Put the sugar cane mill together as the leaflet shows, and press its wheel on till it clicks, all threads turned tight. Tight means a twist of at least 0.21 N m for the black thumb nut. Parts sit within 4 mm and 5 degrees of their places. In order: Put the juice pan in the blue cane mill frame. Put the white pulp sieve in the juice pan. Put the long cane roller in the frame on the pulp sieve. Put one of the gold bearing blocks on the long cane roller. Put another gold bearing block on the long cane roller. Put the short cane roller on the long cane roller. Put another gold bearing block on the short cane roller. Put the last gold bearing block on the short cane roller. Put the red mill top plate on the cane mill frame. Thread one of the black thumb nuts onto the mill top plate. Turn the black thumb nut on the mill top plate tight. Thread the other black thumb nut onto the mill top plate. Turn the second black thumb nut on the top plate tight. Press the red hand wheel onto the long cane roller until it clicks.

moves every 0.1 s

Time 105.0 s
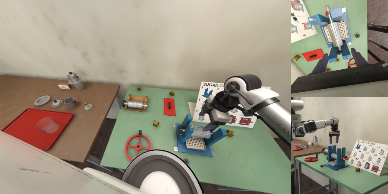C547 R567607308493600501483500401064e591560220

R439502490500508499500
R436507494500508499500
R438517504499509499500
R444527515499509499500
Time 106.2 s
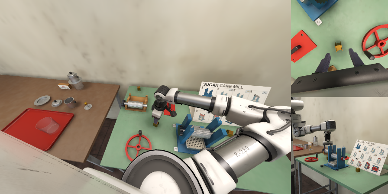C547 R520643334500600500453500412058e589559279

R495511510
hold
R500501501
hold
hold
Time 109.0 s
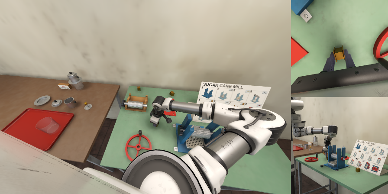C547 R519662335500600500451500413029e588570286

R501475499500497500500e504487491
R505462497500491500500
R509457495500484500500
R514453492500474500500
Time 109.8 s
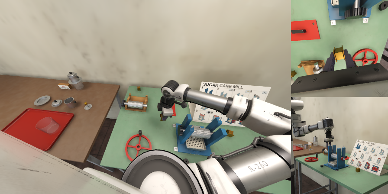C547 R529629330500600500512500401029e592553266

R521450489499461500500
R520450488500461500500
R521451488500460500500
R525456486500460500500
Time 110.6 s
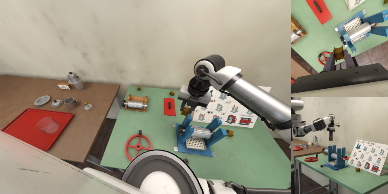C547 R551598318499600500593501464029e594556239

R528506484500476499500e499511471
R517514491500485500500e501517485
R509518496500493500500
R503513499
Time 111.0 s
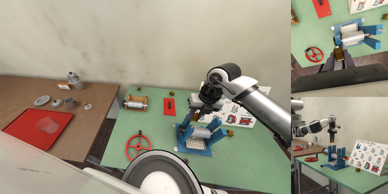C547 R559602313499600500599501488029e594561231

hold
hold
hold
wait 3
R500507501499500500500
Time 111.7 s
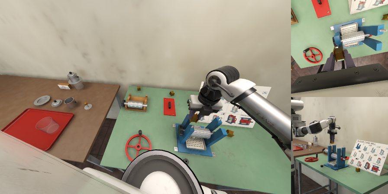C547 R559604313500600500599500488029e594561231

R500514501
R499517501499500500500
R499516500
R500520500
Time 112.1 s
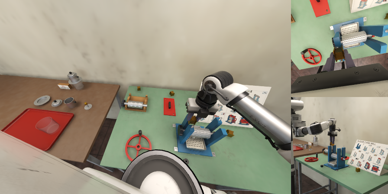C547 R559610313500600499599500488029e595564232

R500525500
R500533500
R500538500
R500537500
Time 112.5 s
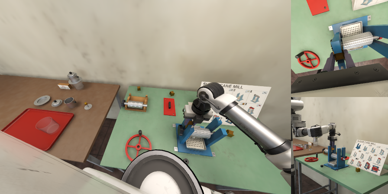C547 R559623313500600499599500488029e595571231

R500531500
R500523500
R500516500
R500508500
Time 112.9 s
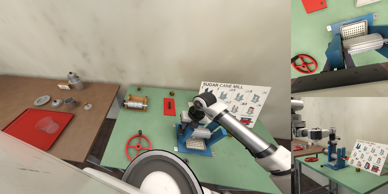C547 R559633313500600499599500488029e596576231

hold
hold
R500500500
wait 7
R500500500500500500513
hold
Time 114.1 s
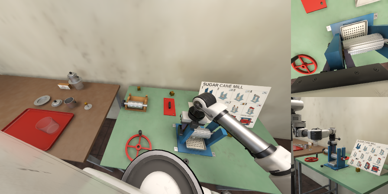C547 R559634313500600499599500488029e596576231

hold
hold
hold
hold
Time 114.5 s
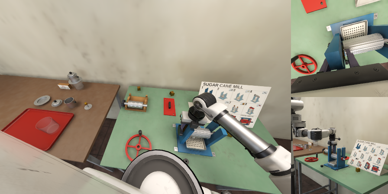C547 R559634313500600499599500488042e596576231

hold
hold
hold
hold
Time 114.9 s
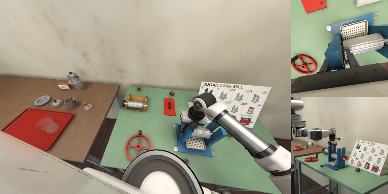C547 R559634313500600499599500488042e596576231

R500489500
R500476500
R500463500
R500456501
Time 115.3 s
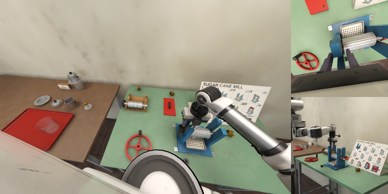C547 R559623313500600499599500488042e595572231

R500454502
R500457506
R500468517
R501480531500500500516
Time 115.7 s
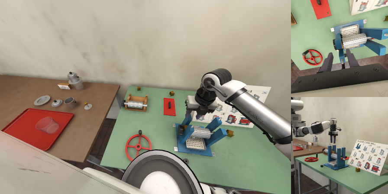C547 R559607318500600499599500488042e595563235

R502494547500502500500
R503504559500506500500
R502516565500512500500
R502524565500518500500
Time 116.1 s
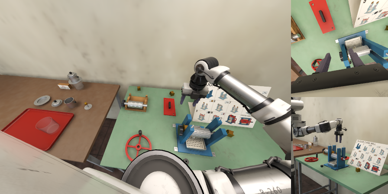C547 R560610341499600498597500477058e595561256

R502529564501522499500
R503530563501524499500
R503531563501524499500
R503532563501524500500
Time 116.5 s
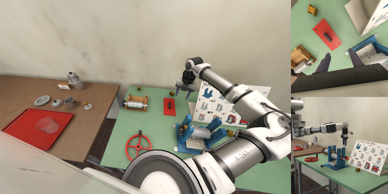C547 R561622367499600498585500447058e591565279

R502532563501524499500
R503532563501525499500
R503531563501525499500
R503532562501524499500
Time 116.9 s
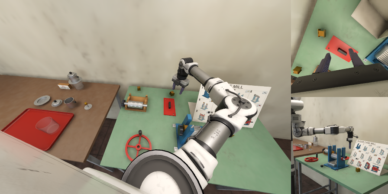C547 R562632389499600498565499424058e579571301

R502530558501522499500
R502527552501520499500
R503520540501516499500
R502514527501511499500
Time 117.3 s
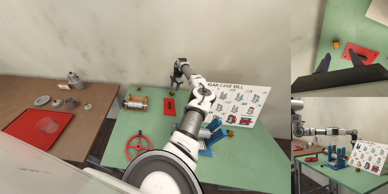C547 R562643411499600499541499409058e561578320

R502508513
hold
hold
hold
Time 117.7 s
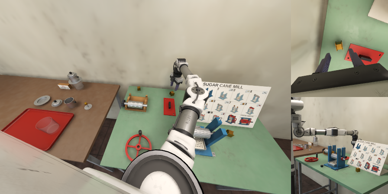C547 R562644413500600499538500408058e556580324

hold
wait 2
R500512501500502500500
R501524501500504500500
R501534501500504500500
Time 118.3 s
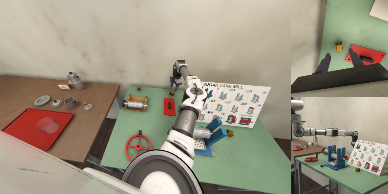C547 R562649414500600499536500407058e555582324

R501535500501504500500
R500530500
R500523500
R500513500
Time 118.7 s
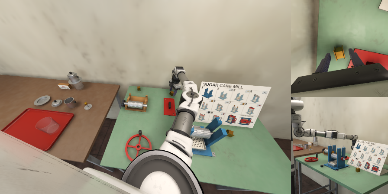C547 R563661414500600500533500405058e553588325

hold
hold
R500500500500500500460
R500500500500500500460
